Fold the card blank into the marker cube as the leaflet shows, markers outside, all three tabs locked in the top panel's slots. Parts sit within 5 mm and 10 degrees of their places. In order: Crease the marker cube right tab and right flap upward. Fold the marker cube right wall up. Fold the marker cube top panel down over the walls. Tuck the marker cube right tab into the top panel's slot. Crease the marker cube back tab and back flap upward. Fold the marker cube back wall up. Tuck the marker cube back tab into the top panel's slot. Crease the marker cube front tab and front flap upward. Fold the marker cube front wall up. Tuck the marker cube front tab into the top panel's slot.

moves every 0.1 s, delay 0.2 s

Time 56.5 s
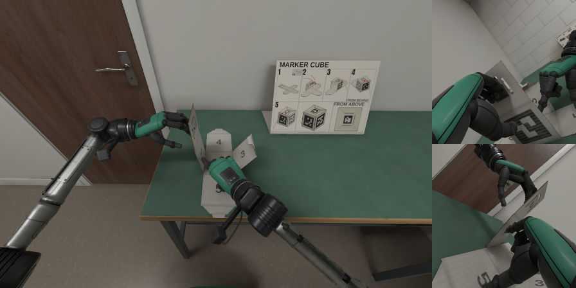C544 R497606323478580556446442561070t513489622i515604624m506543574r490540566l479539560e587604233 L476584342575565512436576489050t515486624i521421626m504420625r487420622l473418609e405590259 E500534

Rt503489496 L520505500499500511500i500498500
Ri502504499 L517509500498500515500
Rt505489496 L514511500497500517500i500498500
R501508501500500500500t506488495i502505498 L511513500497500517500
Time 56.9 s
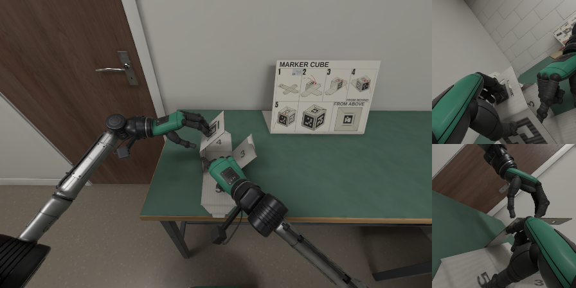C544 R497606323478580556446442561069t514489623i514603624m506543574r490540566l479539560e587604233 L487585342570571511430570489049t515486624i521422625m504420625r487420622l473418609e407589262 E500534

Rt503489495 L507513501497500517500
L503512501498500516500m500501500
Rt502488495 L501510501498500512500
L499509500499500507500i500501500
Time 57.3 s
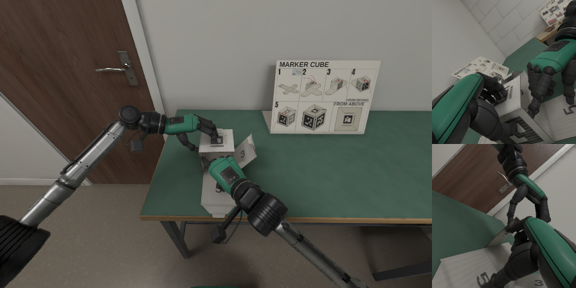C544 R497606324479580556446442561070t515489623i515604624m506543574r490540566l479539560e587604233 L491591342550586508415551486050t515486624i521420625m504420625r487420622l473418609e406583268 E500534

Ri500503499
Ri499502499 L501498500500500501500
L504491501500500501500
L507487501500500501500
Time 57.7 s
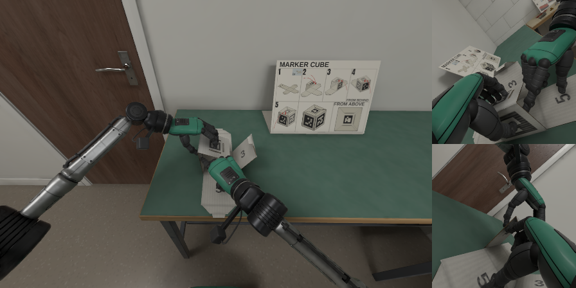C544 R497606324479580556446442561070t514489623i516604624m506543574r490540566l479539560e587604233 L491595342539592506409540486050t515486624i521421625m504421625r487420622l473418609e406581271 E500534

Rt504489495 L507489500500500501500
Rt504491496 L504494500
Lt501498500
Ri501505498
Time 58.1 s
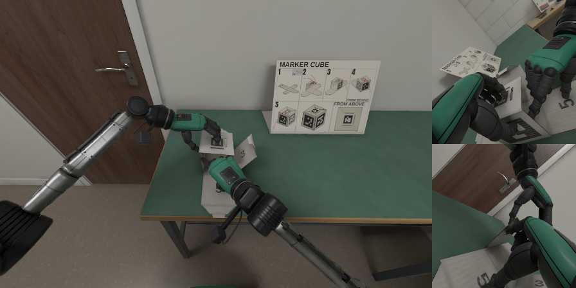C544 R497606324479580556446442561069t514488623i515602625m506543574r490540566l479539560e587604233 L493591342538592506409538486051t515487624i521421625m504421625r487420622l473418609e407580273 E500534

Rt503492496i501506498 Lt501497500
Rt503492497i501507498
Rt503492497 Lt500496500
Rt503493497i501506498 Lm500499500
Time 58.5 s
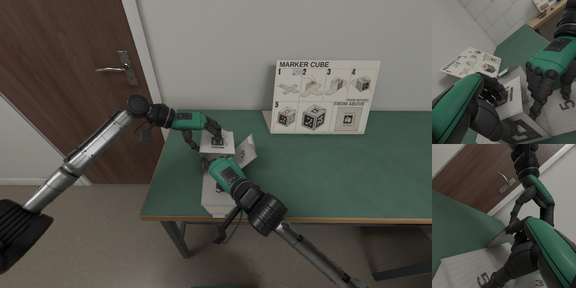C544 R497606324479580556446442561069t514489623i515602625m506543574r490540566l479539560e587604233 L493590342538592506409538486051t515488624i521421625m504421625r487420622l473418609e407579273 E500534

Rt503493497i501506498
Rt504494497i502505498 Lt501495500
hold
R500506500t503493497 Lt501494499
L502499500
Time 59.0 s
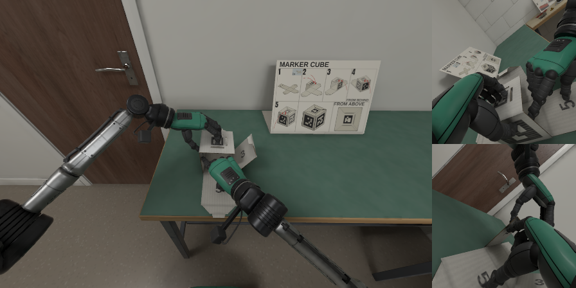C544 R497606324479580556446443561069t515491623i514606623m506543574r490540566l479539560e587604233 L493590342538592506409538486052t515488625i521421625m504420625r487420622l473418609e407579273 E500534

R505501495499499500500 L503499500
R512495488499497500500 L504498500t501494500m500501500
R518487483496494498500 Lt501494500
R522481482491492496500t500500502i501499501
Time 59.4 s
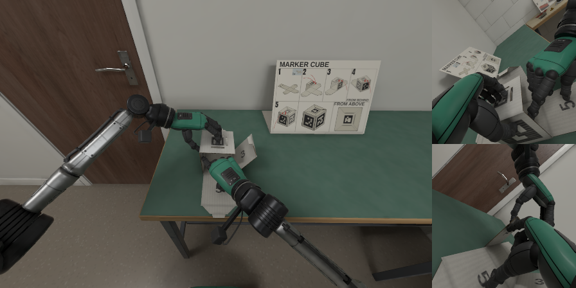C544 R498606323479580556446443562071t516489622i515608622m506543574r490540566l479539560e588603232 L493590341538592506409538486051t515487624i521421625m504420625r487420622l473418609e407579273 E500534

R523481485487491494500t498503503i499497502 Lt500499500
R521484489485491493500
R521486493486490493500i499497501 Lt499502500
R523487495487489494500 Lt499503500
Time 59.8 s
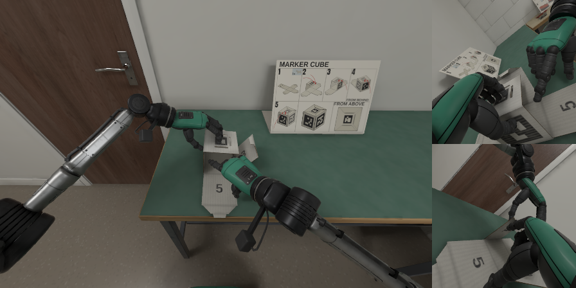C544 R506600315478587544437453561075t517486622i516609623m506543574r490540566l479539560e602593236 L494589341538592506409538486046t516482624i521421625m504421625r487420622l473418609e407579273 E500534

R526487497488488494500 Lt499503500
R527488499488487494500 Lt500503500
R531488500489486496500
R536488501491485497500
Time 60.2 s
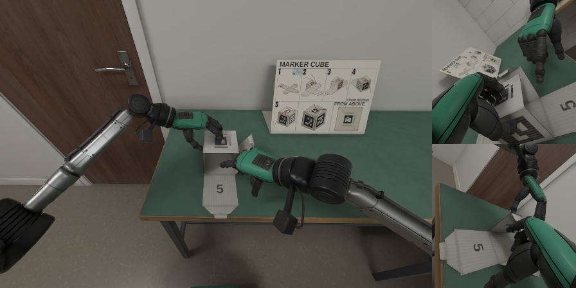C544 R515596312481594527425468558072t516487623i515606624m506543574r490540566l479539560e614578244 L494589341538592506409538486047t515484624i521421625m504421625r487420622l473418609e408579273 E500534

R543489503495484500500
R549491505499484503500
R551496510501485505500
R549501516502486507500
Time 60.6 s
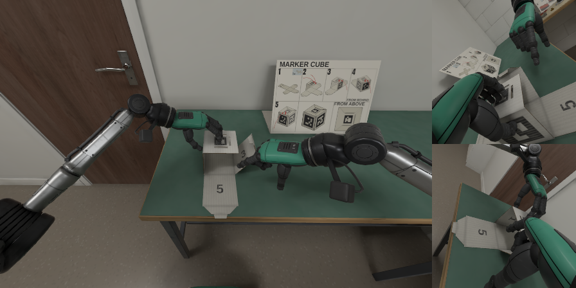C544 R529591311483598510413480545072t515487623i515606624m506543574r490540566l479539560e621564242 L494589341538592506409538486049t515486624i521421625m504421625r487420622l473418609e408579273 E500534

R541510525502490508500
R531519534502495509500
R523524537502497509500
R518523534502498508500 Lm500499500
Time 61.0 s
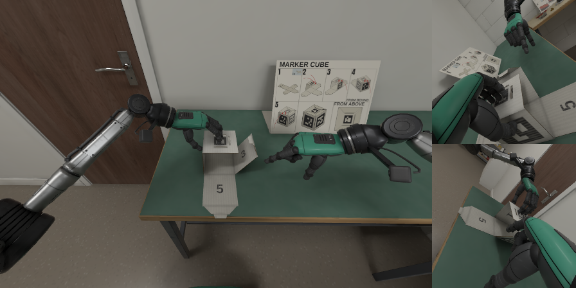C544 R550591318471595508408470524072t515487623i515606624m506543574r490540566l479539560e623561237 L494589341538592506409538486049t515486624i521421625m504421625r487420622l473418609e407579273 E500534

R514518527502498506500
R510513520501499505500
R506508512
hold
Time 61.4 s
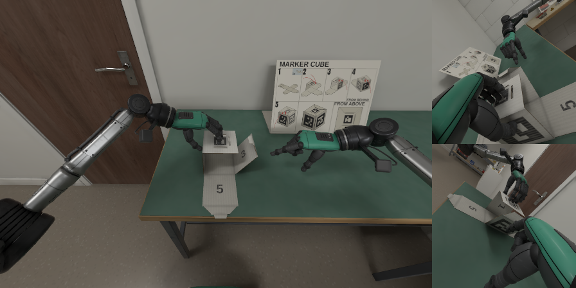C544 R558600331460591509411459521072t515487623i515606624m506543574r490540566l479539560e616574245 L494589341538592506409538486050t515486624i521421625m504421625r487420622l473418609e407579273 E500534

Lm500501500
hold
R500500500501500500500
hold
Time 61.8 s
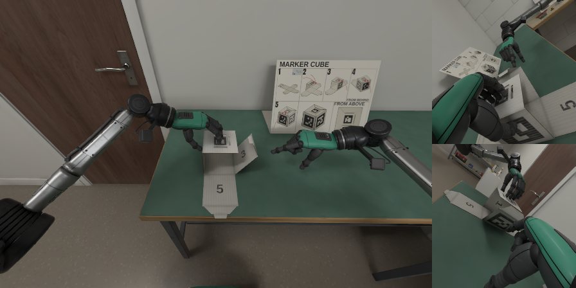C544 R560602336457590509412456520072t515487623i515606624m506543574r490540566l479539560e614576248 L494589341538592506409538486050t515486624i521421625m504420625r487420622l473418609e407579273 E500534

hold
Rt506504502i500503499m500500502
Rt536527501i503512495m499501517r500499508l500500502
Rt557558487i507526485m497533547r498512538l499501518
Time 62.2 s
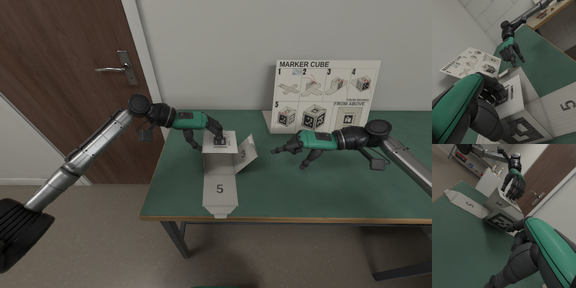C544 R560603336457590510412456519072t516487623i515606624m506543574r490540566l479539560e614576248 L494589341538592506409538486050t515486624i521421625m504421625r487420622l473418609e407579273 E500534

Rt551582467i509532477m498586541r494557553l491526541
Rt512588453i508522482m499605508r493600524l483569533
Rt483564462m501577481r494590493l483577509
Ri502505494m501532479r498550478l487554487
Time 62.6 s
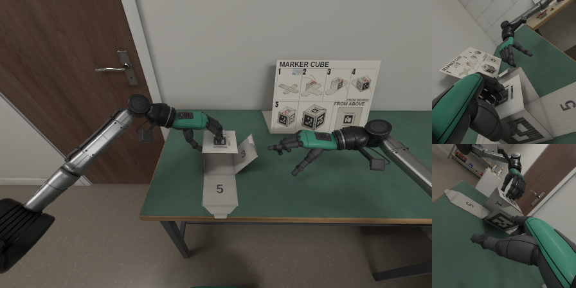C544 R560603336457590510412456519046t580555603i523633608m503599627r486571618l476550593e614576248 L494589341538592506409538486050t515486624i521421625m504421625r487420622l473418609e407579273 E500534

Rt486511495i501506493m500508492r500514488l498520487
Rt494503499r500505495l499508493
R493511500l500505495
R482529501500499500500
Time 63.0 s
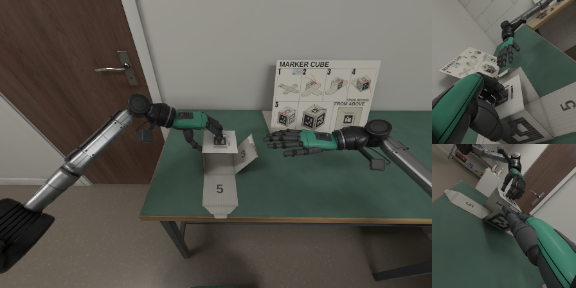C544 R560602336457590510412456519028t558603575i526638603m504652603r482643600l460618590e614576248 L494589341538592506409538486050t515486624i521421625m504421625r487420622l473418609e407579273 E500534

R475526501499499499500
R474504501499499498500
R475488500
R476489499501500501500
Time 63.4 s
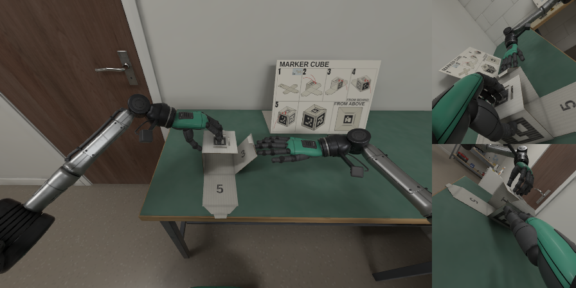C544 R553611336457590508412457519028t555604575i526640601m504653602r482645597l460623585e610580249 L494590341538592506409538486050t515486624i521421625m504421625r487420622l473418609e407579273 E500534

R480490499
R487487500e501497503
R491486500
R491489500
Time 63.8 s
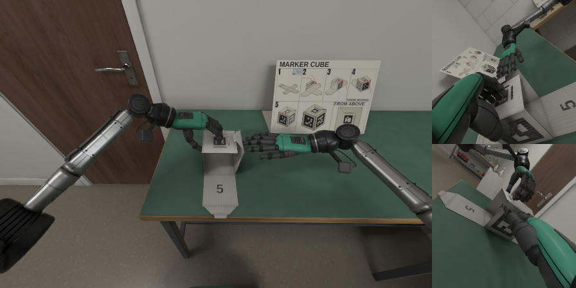C544 R543606336458590509412457518028t555604575i526640601m504653602r482645597l460623585e609580251 L494589341538592506409538486050t515486624i521421625m504421625r487420622l473418609e407579273 E500534

R489492500500500501500
R489494500
R490496500
R492498500
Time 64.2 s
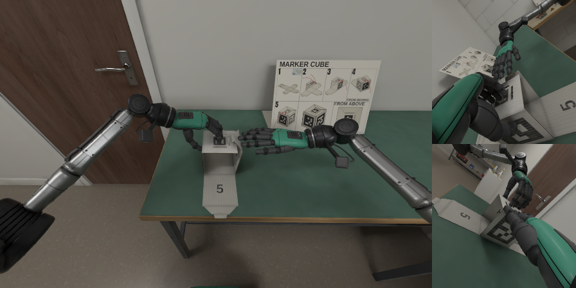C544 R539602336457590509412456518028t555604575i526640601m504653602r482645597l460623585e609579253 L494589341538592506409538486050t515486624i521421625m504421625r487420622l473418609e407579273 E500534

R495499500
hold
hold
hold
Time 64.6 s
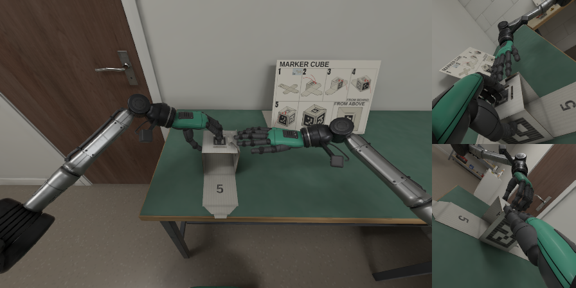C544 R536601336457590509412456519028t555604575i526640601m504653602r482645597l460623585e608580254 L494589341538592506409538486050t515486624i521421625m504421625r487420622l473418609e407579273 E500534

R499501500 Lm500499500
R498501500
R498501499
R498501499
R499501500 Lm500501500
Ri501503496
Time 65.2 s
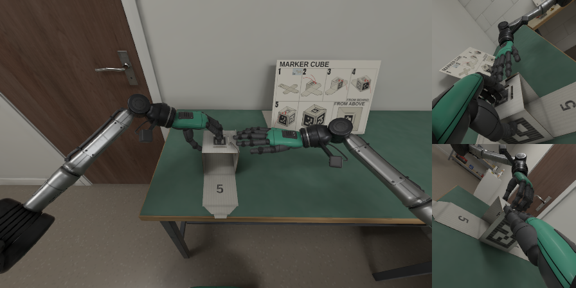C544 R535601336457590509412456519028t555604575i526640601m504653602r482645597l460623585e608580254 L494589341538592506409538486050t515486624i521421625m504420625r487420622l473418609e407579273 E500534

Rm501500500
Ri501503495
hold
Ri500503496
R500501500i499500500
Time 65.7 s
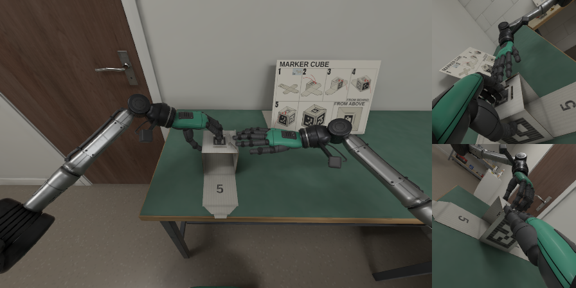C544 R535601336457590509412456519029t555604575i527641600m505654602r482645597l460623585e608580254 L494589341538592506409538486050t515486624i521421625m504421625r487420622l473418609e407579273 E500534

hold
R500501499
Ri501502497m500500501
hold
Ri501503496
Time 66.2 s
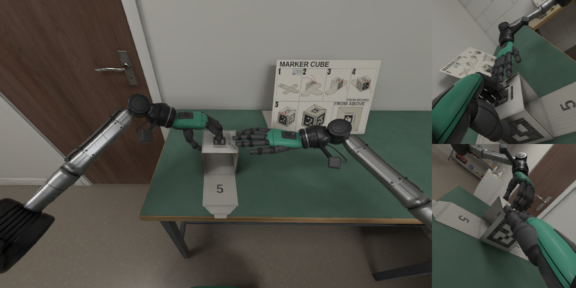C544 R535602336457590509412456519029t555604575i526641600m505654601r482645597l460623585e607580254 L494589341538592506409538486050t515486624i521421625m504421625r487420622l473418609e407579273 E500534

hold
R500500500i501503495
R501500500i501503495m500497503
R501501500
R501501500m499498501
R501501500i500503496m499501498
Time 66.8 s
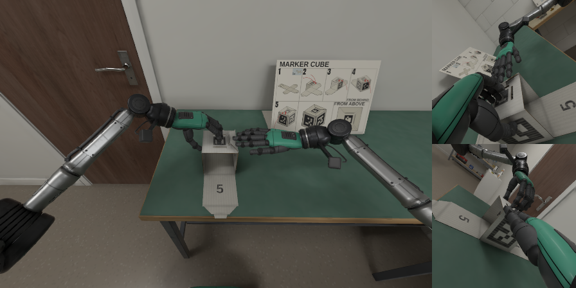C544 R535602336457590509412456519029t555604575i527642599m505654602r482645597l460623585e608580254 L494589341538592506409538486050t515486624i521421625m504421625r487420622l473418609e407579273 E500534

hold
Ri500501499m500500499
Ri500501498m500500501
Ri500501498
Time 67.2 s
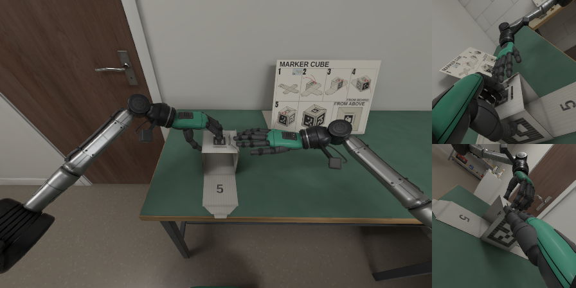C544 R535602336457590509412456518029t555604575i527642599m504654601r482645597l460623585e608580253 L494589341538592506409538486050t515486624i521421625m504421625r487420622l473418609e407579273 E500534

hold
Ri500502497
Ri500502496m500499501
R499501500i500502496m500498501
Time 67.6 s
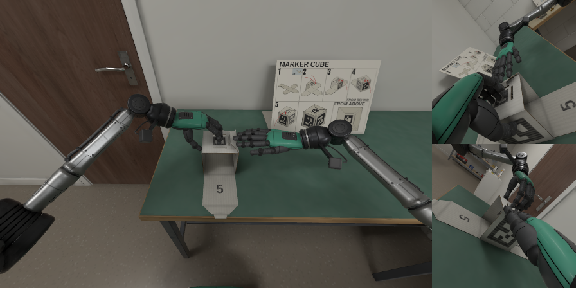C544 R535602336457590509412456518029t555604575i527642599m504654601r482645597l460623585e608580253 L494589341538592506409538486050t515486624i521421625m504421625r487420622l473418609e407579273 E500534

R499502500i500502495m500499501
R499502500m500499500
R498502500
R498502500i500501500
R498502500i500498503m501498502
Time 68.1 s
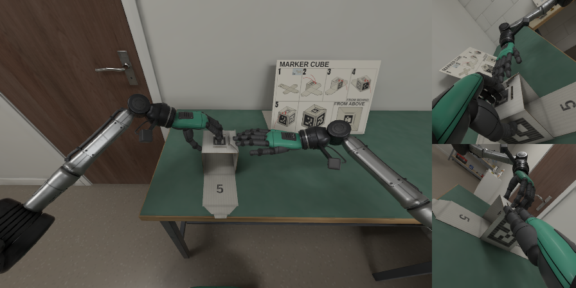C544 R535603336457590509412456518030t555604575i527643595m504654600r482645597l460623585e607581253 L494589341538592506409538486050t515486624i521421625m504421625r487420622l473418609e407579273 E500534

R499502499i500498503m501500501
R499502499i500499501m500498503
R499504500m500499502 Lt500499500
R499506500i500500501m500497504
